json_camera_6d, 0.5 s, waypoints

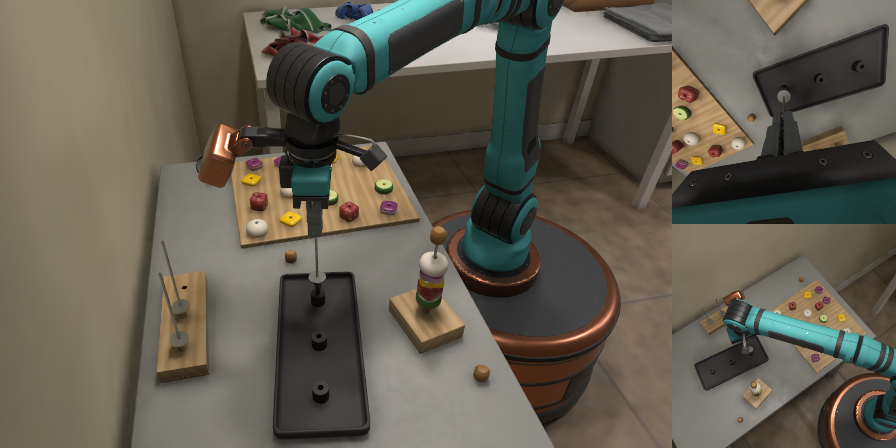R -31 3 777, 0 78 62, -4 62 -78, 3. Camera 660, 0 -78 -63
{"arm": {"position": [-0.031, 0.003, 0.777], "rotation": [0.999, 0.023, -0.035, -0.042, 0.623, -0.781], "gripper": 0.003}}

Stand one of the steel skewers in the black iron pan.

{"arm": {"position": [-0.031, 0.013, 0.784], "rotation": [0.999, 0.024, -0.034, -0.042, 0.622, -0.782], "gripper": 0.000}}
